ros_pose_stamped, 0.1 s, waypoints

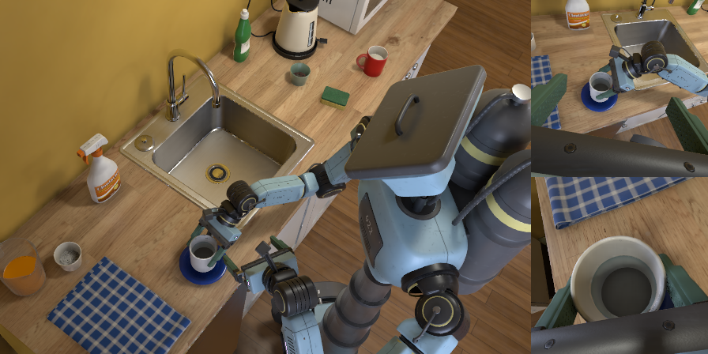R 480 -150 254, 59 41 -70, 58 -82 0, 78. L 384 9 564, 25 -78 -57, -95 -30 -2, 110. Camera 562 558 1733, -17 -53 -83, -98 17 10
right_pose: {position: {x: 0.4796, y: -0.1498, z: 0.2537}, orientation: {x: -0.878, y: -0.279, z: -0.371, w: 0.116}}
right_gripper: {position: 0.0785}
left_pose: {position: {x: 0.3843, y: 0.0092, z: 0.5638}, orientation: {x: 0.711, y: -0.527, z: 0.378, w: 0.269}}
left_gripper: {position: 0.1100}

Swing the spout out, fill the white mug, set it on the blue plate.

right_pose: {position: {x: 0.4787, y: -0.1503, z: 0.2556}, orientation: {x: -0.878, y: -0.278, z: -0.372, w: 0.115}}
right_gripper: {position: 0.0685}
left_pose: {position: {x: 0.3831, y: 0.0100, z: 0.5642}, orientation: {x: 0.711, y: -0.530, z: 0.375, w: 0.270}}
